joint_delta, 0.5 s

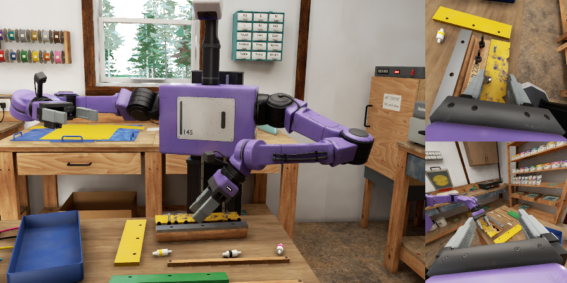R joints 136 93 49 110 154 64 -101, 482 -267 274, 32 95 -7, 95 -31 5, 94. L joints 64 55 104 120 65 58 -25, 468 49 32, 22 -63 -74, -94 -33 0, 51. Torso joints 650. Camera 1383 243 413, -97 -17 -20, -17 98 2

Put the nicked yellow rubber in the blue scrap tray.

R500500500500500500500500 L584504542520551588501490
